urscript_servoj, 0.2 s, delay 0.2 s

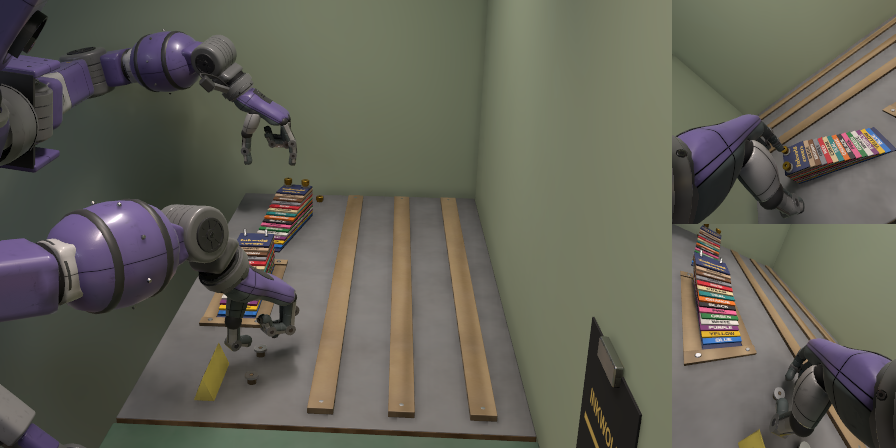R joints 114 55 -90 111 -106 50 -159, 529 -126 18, -3 3 -100, 76 64 0, 17, tips 16 24 106, 17 69 108, 6 44 74, -10 40 66. L joints 114 96 -73 115 82 -64 22, 458 424 123, 0 0 -100, -100 -1 0, 48, tips 15 -3 124, 15 -90 126, 6 -44 74, -10 -40 66. Torso joints 350. Base. Camera 706 -1086 558, -7 93 -35, 100 8 0
servoj([1.9979, 0.9658, -1.5717, 1.9408, -1.8552, 0.8693, -2.7794]) # right
rq_move(209) # right
set_thumb([0.016, 0.024, 0.106]) # right
set_index([0.017, 0.069, 0.108]) # right
set_middle([0.006, 0.044, 0.074]) # right
set_ring([-0.010, 0.040, 0.066]) # right
servoj([1.9967, 1.6757, -1.2658, 2.0104, 1.4231, -1.1167, 0.3875]) # left
rq_move(127) # left
set_thumb([0.015, -0.003, 0.124]) # left
set_index([0.015, -0.090, 0.126]) # left
set_middle([0.006, -0.044, 0.074]) # left
set_ring([-0.010, -0.040, 0.066]) # left
set_torso([0.350])
set_base([0.000, 0.000, 0.0000])

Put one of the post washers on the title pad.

servoj([1.9985, 0.9634, -1.5859, 1.9411, -1.8675, 0.8583, -2.7692]) # right
set_thumb([0.017, 0.024, 0.106]) # right
servoj([1.9973, 1.6754, -1.2650, 2.0102, 1.4236, -1.1180, 0.3873]) # left
rq_move(126) # left
set_thumb([0.015, -0.004, 0.124]) # left
set_ring([-0.010, -0.040, 0.065]) # left
